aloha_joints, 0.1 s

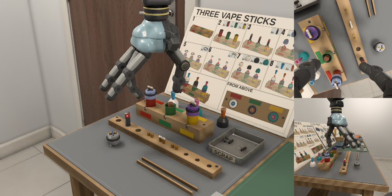R joints 19 44 52 112 -44 49 -106, 626 213 120, -2 2 -100, -96 29 3, 82, tips 0 -61 176, 30 125 156, 0 45 176, -30 125 157. Torso joints 499. Camera 145 -393 448, 54 73 -42, 79 -61 -3
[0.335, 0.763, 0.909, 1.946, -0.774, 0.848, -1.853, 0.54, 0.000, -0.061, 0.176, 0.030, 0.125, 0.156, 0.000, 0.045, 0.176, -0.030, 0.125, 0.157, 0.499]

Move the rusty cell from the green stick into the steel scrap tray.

[0.349, 0.813, 0.935, 1.896, -0.814, 0.897, -2.037, 0.43, 0.000, -0.052, 0.176, 0.030, 0.125, 0.156, 0.000, 0.035, 0.162, -0.030, 0.125, 0.158, 0.499]
